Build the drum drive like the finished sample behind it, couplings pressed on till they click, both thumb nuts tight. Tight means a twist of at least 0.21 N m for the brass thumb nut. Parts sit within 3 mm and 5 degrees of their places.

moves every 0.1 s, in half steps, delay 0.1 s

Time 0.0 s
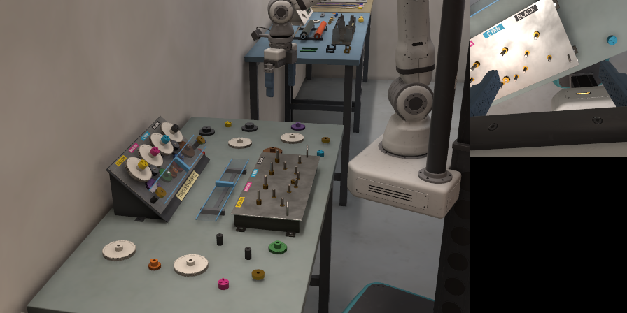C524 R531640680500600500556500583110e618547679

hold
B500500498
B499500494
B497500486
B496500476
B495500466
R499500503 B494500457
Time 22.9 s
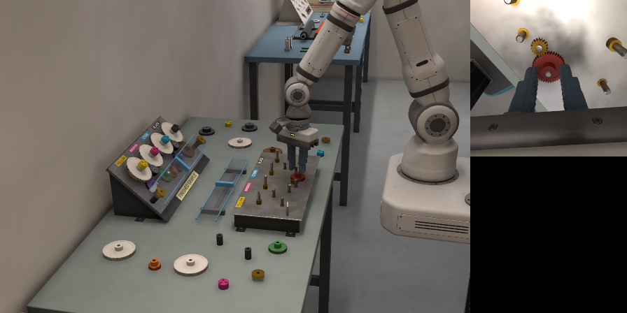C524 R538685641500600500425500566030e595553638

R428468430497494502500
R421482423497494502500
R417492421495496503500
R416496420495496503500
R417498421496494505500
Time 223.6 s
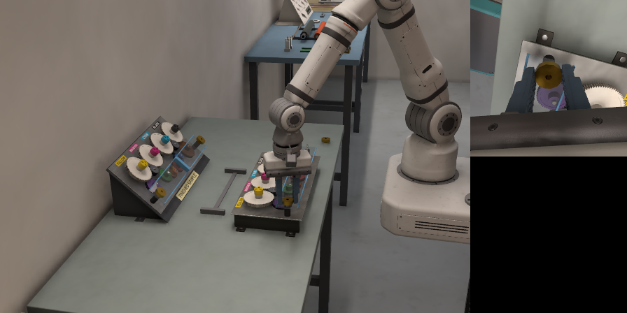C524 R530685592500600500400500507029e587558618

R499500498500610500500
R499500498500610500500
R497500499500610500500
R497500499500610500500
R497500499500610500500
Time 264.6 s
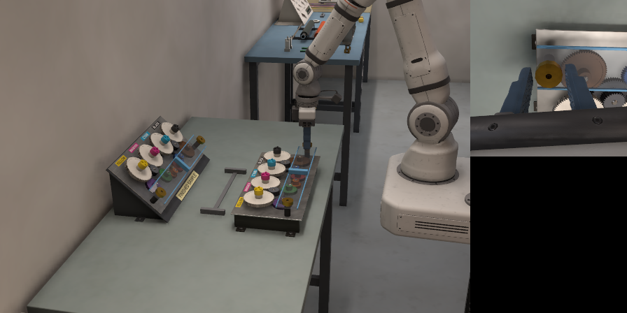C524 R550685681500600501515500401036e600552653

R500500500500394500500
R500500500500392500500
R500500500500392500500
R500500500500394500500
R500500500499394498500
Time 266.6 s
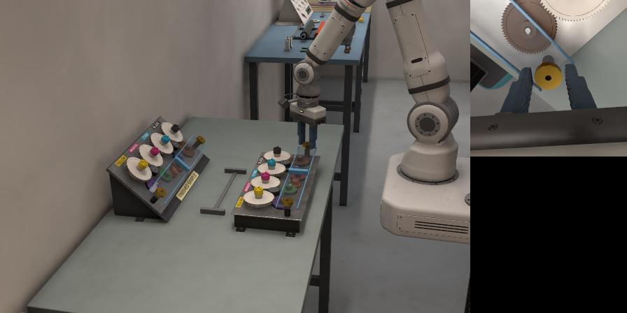C524 R550685681500600500426500567036e600552653

R500500500500392500500
R500500500500394500500
R500500500500394500500
R500500500500394500500
R500500500500410500500
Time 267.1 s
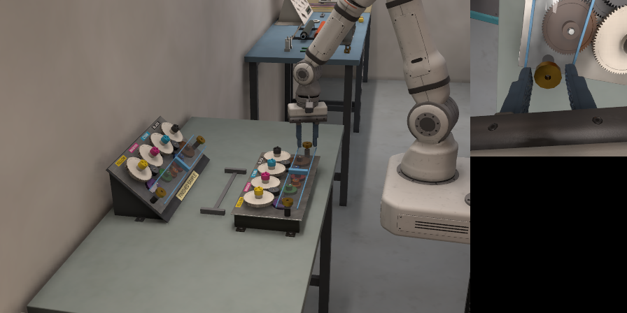C524 R550685681500600500403500476036e600552653

R500498500500450500500
R502498499500484500500
hold
R501500502500500500464
hold
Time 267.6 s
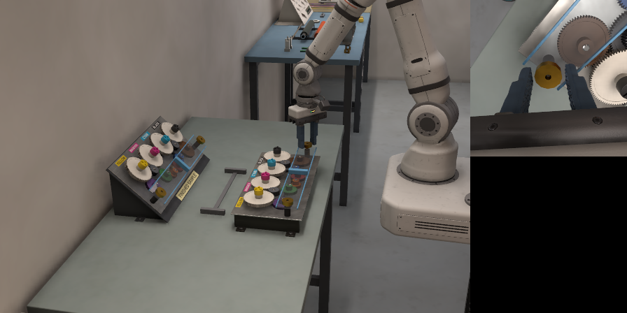C524 R550685681501600500416501446036e600552653

R500500500
hold
hold
hold
R500500500500518500500
R500500500500558500500
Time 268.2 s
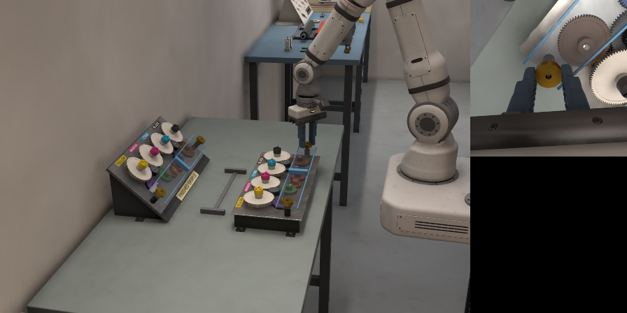C524 R550685681501600500415501447027e600552653

R500500500500592500500
R500500500500608500500
R499500498500610500500
R499500498500610500500
R499500498500610500500
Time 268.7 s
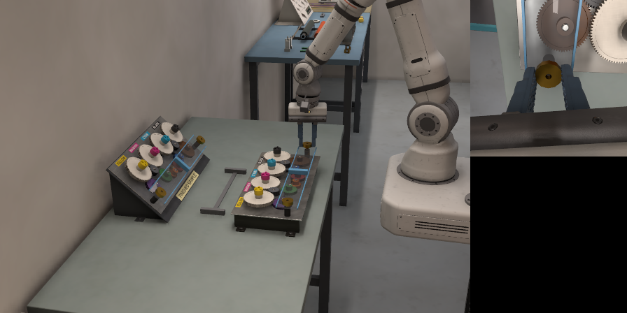C524 R550685681500600500405501530027e600552653

R499500498500610500500
R497500499500610500500
R497500499500610500500
R497500499502608499500
R497500499502608499500
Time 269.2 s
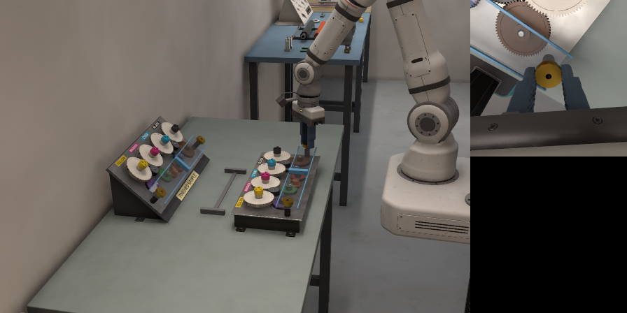C524 R551685681500600499475500597027e601552653

R498500501500610500500
R498500501500610500500
R498500501500610500500
R498500501500610500500
R498500501502610499500
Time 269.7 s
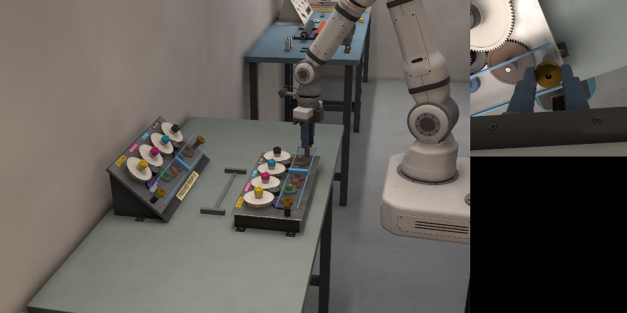C524 R551685681500600500568500573027e601552653

R498500501502610499500
R499500503502610499500
R499500503502608499500
R499500503502608499500
R499500503502610499500
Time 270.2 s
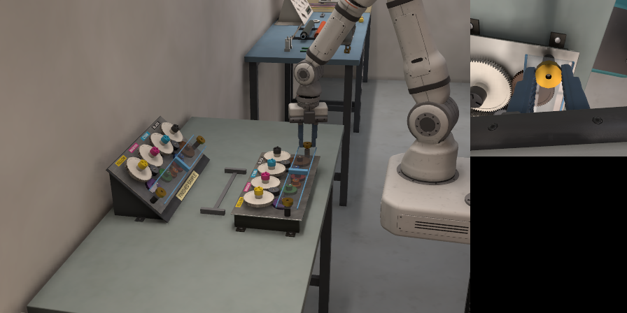C524 R550685681500600500598500482027e601552653

R499500503502610499500
R499500503500610500500
R501500502499610498500
R501500502499610498500
R501500502499610498500
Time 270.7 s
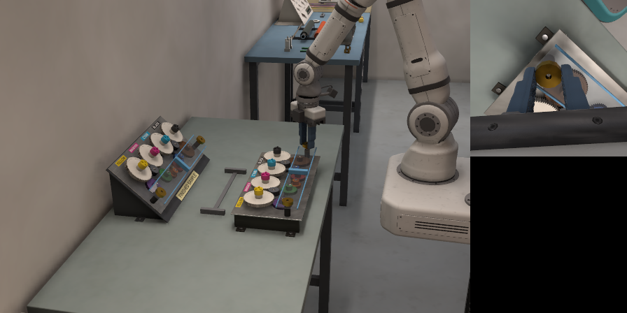C524 R550685681500600500528500404027e600552653

R501500502499610498500
R501500502499592498500
R501500502499552498500
hold
hold
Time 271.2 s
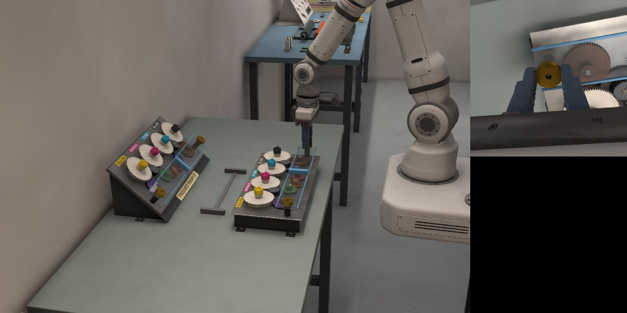C524 R550685681500600500465500406027e600552653

R500500500500498500510
R500500500500498500509
hold
hold
R500500500500498500500
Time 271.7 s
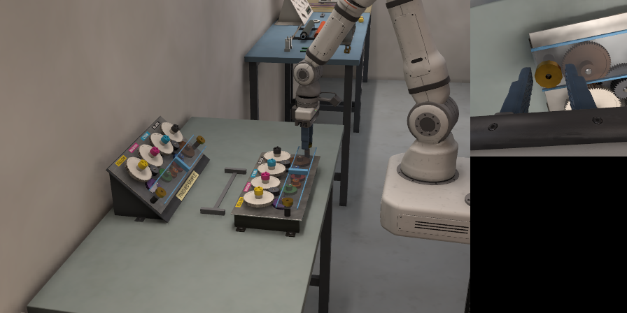C524 R550685681500600500466500406036e600552653

R502500499500466500500
R502500499500424500500
R500500500500398500500
R500500500500392500500
R500500500500392500500
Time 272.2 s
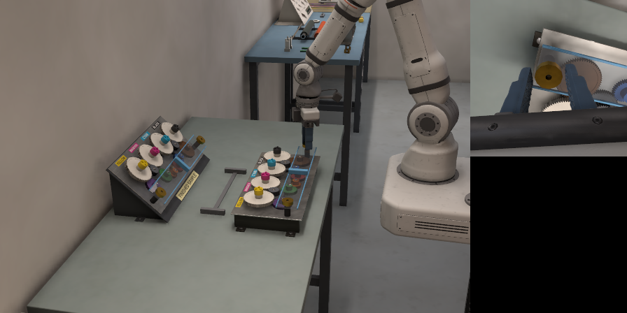C524 R550685681500600500540500408036e600552653

R500498500500394500500
R500498500500394500500
R500500500500394500500
R500500500500394500500
R500500500500392500500
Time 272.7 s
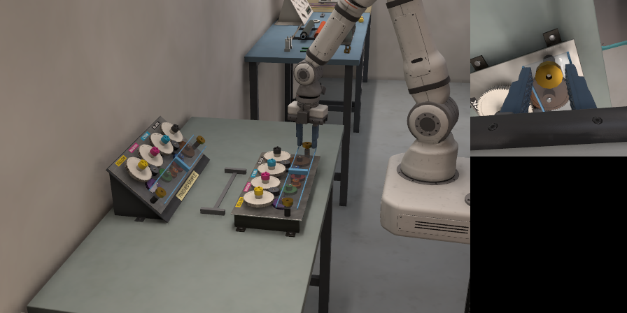C524 R550685681500600500596500472036e600552653

R500500500500392500500
R500500500500394500500
R500500500500394500500
R501500502500392500500
R501500502500392500500
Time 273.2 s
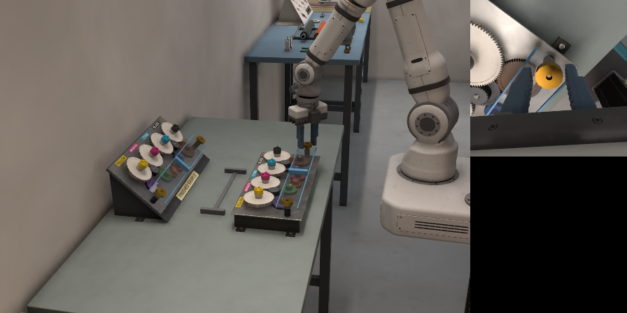C524 R550685681499600500576500565036e600552653

R500500500500394500500
R500498500500394500500
R500498500500392500500
R500500500500392500500
R500500500500394500500
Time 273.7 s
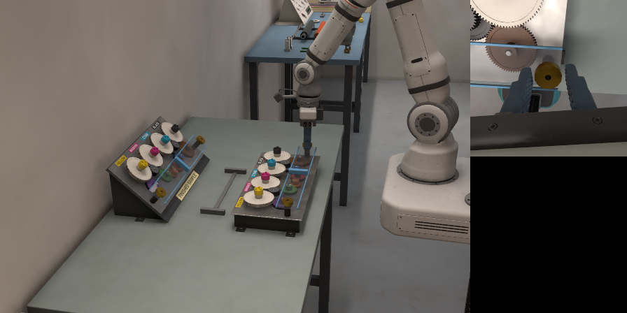C524 R550685681499600499488500599036e600552653

R500500500500394500500
R500500500500394500500
R500500500500392500500
R500500500500392500500
R502500499501394502500
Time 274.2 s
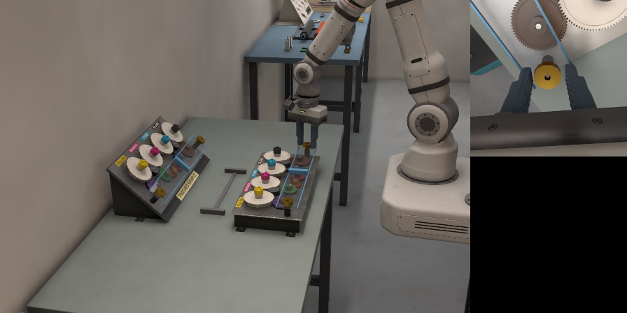C524 R550685681500600499411501546036e600553653

R502500499501394502500
R500498500500394500500
R498498501500396500500
R500500500500428500500
R502500499500470500500
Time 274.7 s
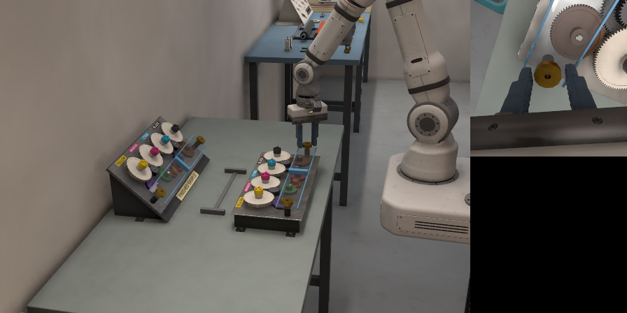C524 R550685681500600500408500460036e600552653

R500500500500494500500
R500500500500500500464
hold
hold
hold
hold
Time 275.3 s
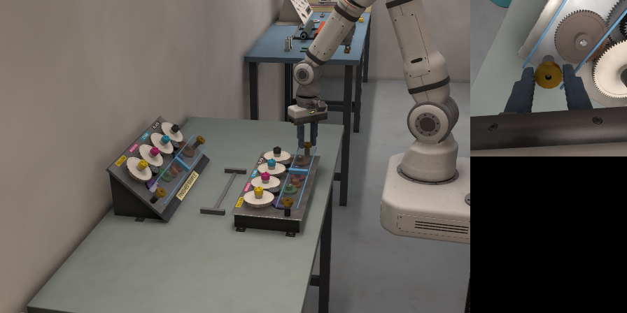C524 R550685681500600500409500458028e600552653

hold
R500500500500502500500
R500500500500536500500
R500500500500576500500
R500500500500600500500
R500500500500606500500
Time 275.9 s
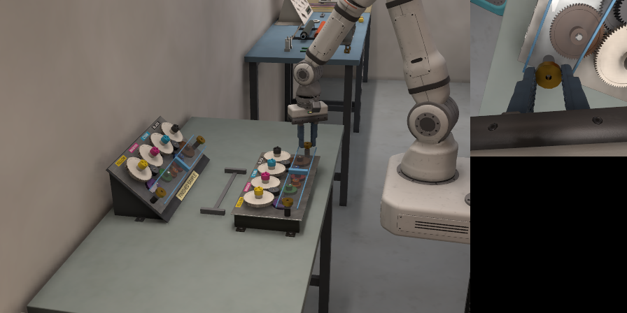C524 R550685681500600500400500493027e600552653

R500500500500606500500
R500500500500606500500
R500500500500606500500
R500500500500606500500
R498500501500606500500
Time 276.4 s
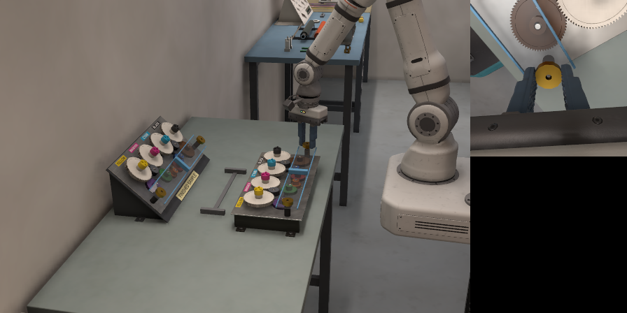C524 R550685681500600500438500578027e600552653

R498500501500606500500
R498500501500606500500
R498500501500606500500
R498500501500606500500
R498500501500606500500
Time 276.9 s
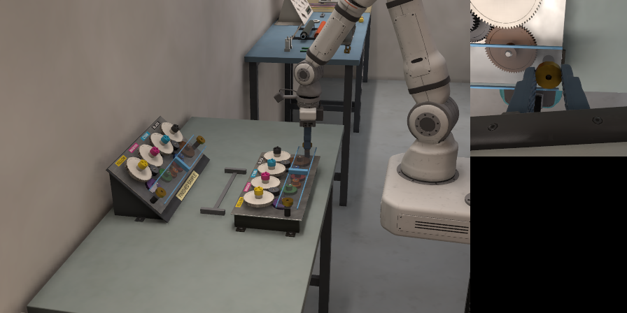C524 R550685681499600500530500595027e600552653

R498500501500606500500
R498500501500606500500
R498500501500606500500
R498500501500608500500
R498500501500608500500
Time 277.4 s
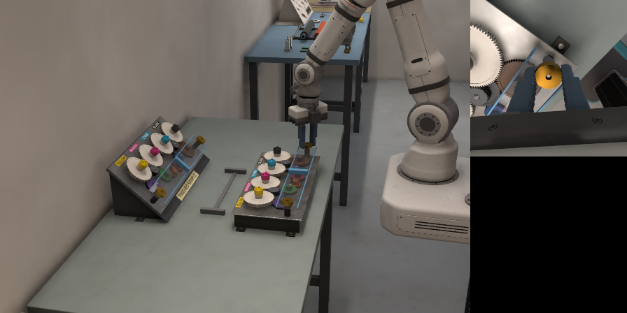C524 R550685681500600500598500519027e600552653

R498500501500606500500
R498500501500606500500
R498500501500606500500
R498500501500606500500
R500500500500606500500
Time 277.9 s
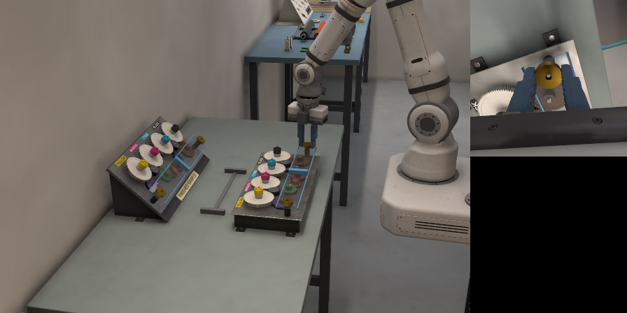C524 R550685681500600501571500430027e600552653

R500500500500606500500
R500500500500606500500
R500500500500606500500
R500500500500604500500
R500500500500572500500
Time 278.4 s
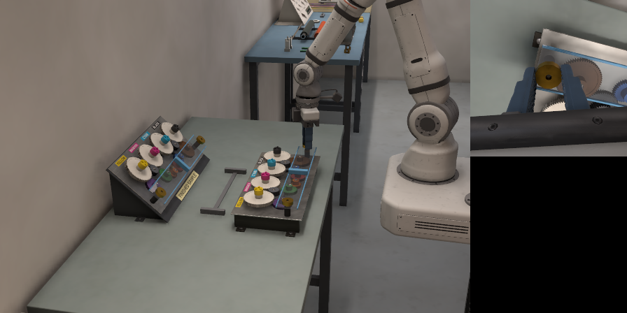C524 R550685681500600500492500400027e600552653

R500500500500530500500
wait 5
R500502500
hold
hold
R500502500500500500510
R500502500500500500509
hold
